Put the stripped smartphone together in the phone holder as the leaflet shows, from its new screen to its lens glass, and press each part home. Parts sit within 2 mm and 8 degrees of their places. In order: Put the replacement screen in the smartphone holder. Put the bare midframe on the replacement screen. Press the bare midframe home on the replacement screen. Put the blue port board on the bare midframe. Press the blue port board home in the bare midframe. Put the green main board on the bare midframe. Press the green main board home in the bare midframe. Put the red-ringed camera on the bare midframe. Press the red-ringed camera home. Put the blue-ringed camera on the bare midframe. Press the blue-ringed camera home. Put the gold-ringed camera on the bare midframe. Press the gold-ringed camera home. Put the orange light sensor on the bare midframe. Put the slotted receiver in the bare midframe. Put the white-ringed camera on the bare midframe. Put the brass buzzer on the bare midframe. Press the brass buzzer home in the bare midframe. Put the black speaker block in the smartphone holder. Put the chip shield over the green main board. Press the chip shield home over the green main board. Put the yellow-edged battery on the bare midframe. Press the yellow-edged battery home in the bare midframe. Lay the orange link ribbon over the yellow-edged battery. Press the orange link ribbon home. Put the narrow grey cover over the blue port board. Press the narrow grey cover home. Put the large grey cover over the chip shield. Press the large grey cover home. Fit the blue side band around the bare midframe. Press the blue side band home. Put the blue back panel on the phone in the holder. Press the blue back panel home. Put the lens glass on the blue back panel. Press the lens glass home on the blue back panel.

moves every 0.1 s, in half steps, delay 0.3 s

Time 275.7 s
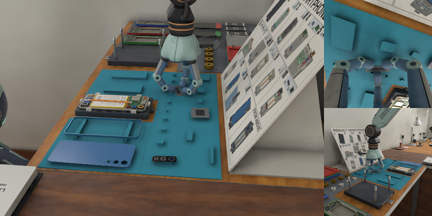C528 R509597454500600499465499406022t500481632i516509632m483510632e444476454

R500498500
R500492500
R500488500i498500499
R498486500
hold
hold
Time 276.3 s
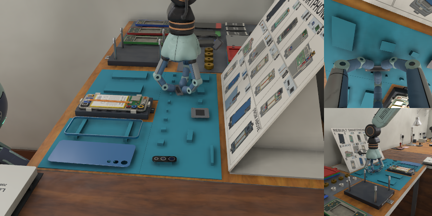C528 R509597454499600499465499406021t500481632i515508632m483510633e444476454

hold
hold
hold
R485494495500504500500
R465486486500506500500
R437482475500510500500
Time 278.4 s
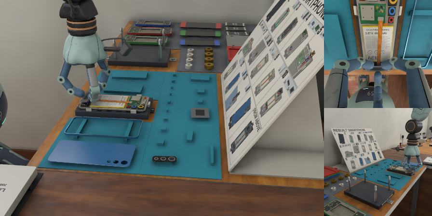C528 R456590433500600499440499420021t500481632i515508632m483509633e414453447

hold
Rt500502500
hold
Ri497500499
R500500500
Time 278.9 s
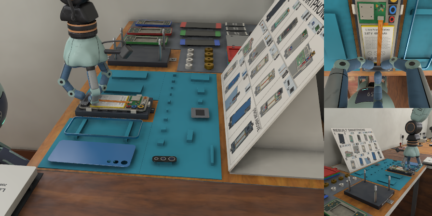C528 R456592433500600499440499420020t500481632i515507632m484509632e415453447

Rt500501499
hold
hold
Ri499500499m502499499
Rt500500501i501500500m501500500
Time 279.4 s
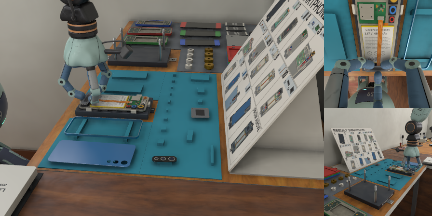C528 R456592433500600499440499420019t500482632i515507632m484509632e415453447

Rt500498500i502501500m498501500
Rt500495500i504503500m496502500
hold
Ri504503500
Rt500499501i502502501
hold
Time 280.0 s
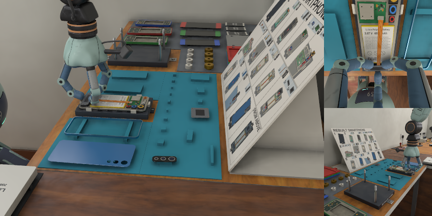C528 R456592433500600499440499420025t500479632i517508632m482511632e415453447

R500498500
R500494500i500501500
R500492500
R500490500
R500492500
hold
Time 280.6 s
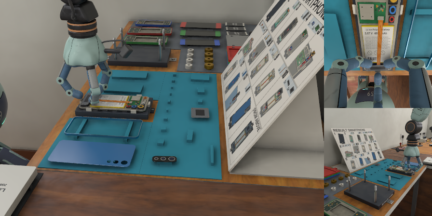C528 R456591433500600499440499420030t500477633i520511633m480512633e414453447

hold
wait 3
Rt500511500i490494500m510494500
Rt500507496i491495495m509495495
Rt500504500i497498500m503498500
Rt500503500i496498500m504498500
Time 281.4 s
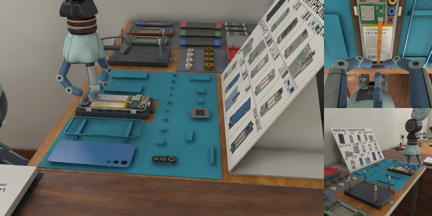C528 R456589433500600499440499420030t500477633i520511633m480511633e413452447

Rt500501502i498499503m502499503
Rt500503500i497498501m503498501
Rt500505497i493496495m507496495
Rt500516489i481489483m519489483
Rt500503498i495497496m506497496
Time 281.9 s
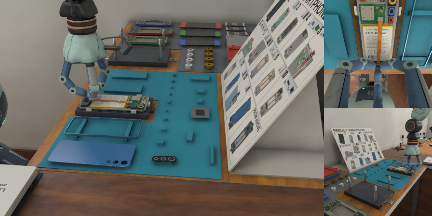C528 R456589433500600499440499420011t500486633i511507633m488507633e413452447

R498500500t500507496i489494492m512494492
R496500501t500497504i504503504m496503504
R496502501t500497503
R496502501i504503503
R496502499502500502500
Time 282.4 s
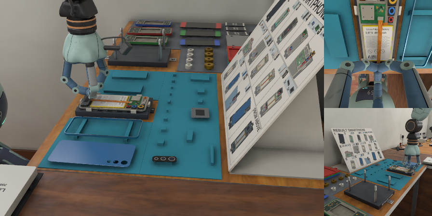C528 R456589433500600499440499420000t500492630i506503629m494503629e413452447

R496500499
hold
R498508500
R500520500
R500524500
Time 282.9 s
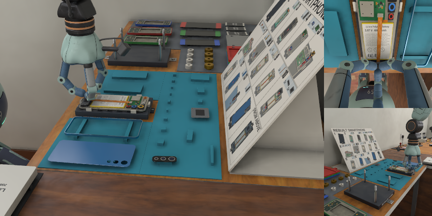C528 R455590433499600500440499420007t500489632i510506632m490506632e413452447

R500518500
R500518500m500500501
Rt500504499i494496497m506496497
Rt500509495i488492491m513492491
Rt500514491i482489485m519489484
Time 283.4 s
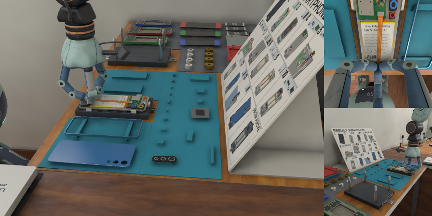C528 R455592433500600500440500420006t500489631i510506631m490506631e415453447

Rt500511493i486492488m516491487
Rt500509495i489493491m514492490
Rt500506497i491495494m510494493
R500502500t500505498i492495495m509495495
R500486500t500501501i498498499m504498499
R500472500t500496503i504502503m497502503
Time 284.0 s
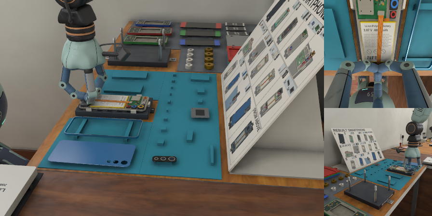C528 R455593433499600500440499420000t500493628i505503628m493503628e415454446

R500462500t500494503i506504503m495504503
R500468500
hold
hold
R500500500
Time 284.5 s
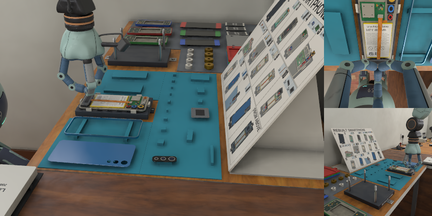C528 R455587433499600500440499420006t500488632i509505631m491505632e411451448

hold
hold
hold
R516498497500504500500t500494500i505503500m494503500
R535496494500508500500t500483500i516509500m484509500
R563498489500514500500t500482502i516509501m484509501
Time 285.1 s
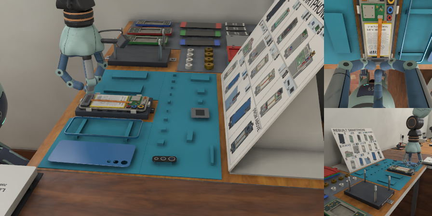C528 R455586433499600500440499420011t500486633i511507632m489507632e409450448

R585500485500518500500t500487501
R596504483500520500500t500495500
R603508484500522498500m498501500
R607510483500522498500
R604512482500522498500
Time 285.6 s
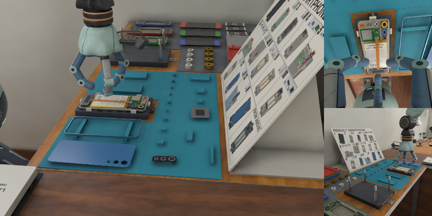C528 R467585430499600500432499426045t500469634i526515633m474515633e416454446

R604514482500522498500
R602514482500522498500
R600516482500522500500
R593518484500520500500
R569518490500514498500
